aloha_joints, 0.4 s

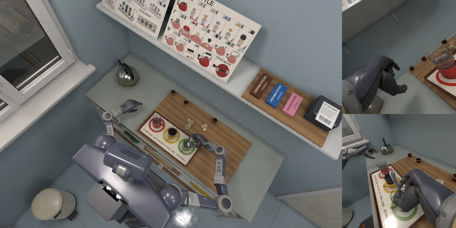R joints 55 76 -94 81 135 -61 -19, 464 -106 966, -50 56 -66, 73 68 2, 0, tips 18 35 106, 19 57 108, 6 45 63, -10 43 56, -22 42 51. L joints 87 7 -36 107 79 -74 -64, 456 342 952, 66 -24 -71, -66 24 -71, 32, tips 15 -14 125, 15 -79 126, 6 -44 74, -10 -40 66, -22 -39 60. Torso joints 567. Base. Camera -5 -210 2347, 37 22 -91, 60 -80 5
[1.520, 0.115, -0.632, 1.865, 1.372, -1.298, -1.125, 0.34, 0.015, -0.014, 0.125, 0.015, -0.079, 0.126, 0.006, -0.044, 0.074, -0.010, -0.040, 0.066, -0.022, -0.039, 0.060, 0.952, 1.334, -1.647, 1.406, 2.362, -1.068, -0.327, 0.00, 0.018, 0.035, 0.106, 0.019, 0.057, 0.108, 0.006, 0.045, 0.063, -0.010, 0.043, 0.056, -0.022, 0.042, 0.051, 0.567, 0.000, 0.000, 0.000]

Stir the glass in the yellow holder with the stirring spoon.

[1.520, 0.114, -0.631, 1.865, 1.371, -1.299, -1.126, 0.33, 0.015, -0.014, 0.125, 0.015, -0.080, 0.126, 0.006, -0.044, 0.073, -0.010, -0.041, 0.065, -0.021, -0.039, 0.060, 0.941, 1.345, -1.671, 1.448, 2.366, -1.014, -0.305, 0.00, 0.018, 0.040, 0.104, 0.020, 0.051, 0.105, 0.006, 0.045, 0.063, -0.010, 0.042, 0.056, -0.021, 0.041, 0.051, 0.568, 0.000, 0.000, 0.000]
